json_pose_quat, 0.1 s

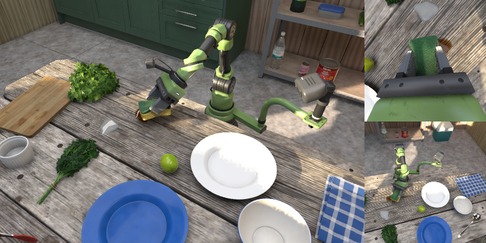R 368 4 67, 66 -32 -68, -45 -90 -1, 46. Camera 789 566 626, -52 -53 -67, -72 70 0
{"arm": {"position": [0.368, 0.004, 0.067], "rotation": [0.089, 0.892, -0.211, 0.389], "gripper": 0.046}}

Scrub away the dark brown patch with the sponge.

{"arm": {"position": [0.376, 0.000, 0.053], "rotation": [0.091, 0.892, -0.212, 0.388], "gripper": 0.045}}
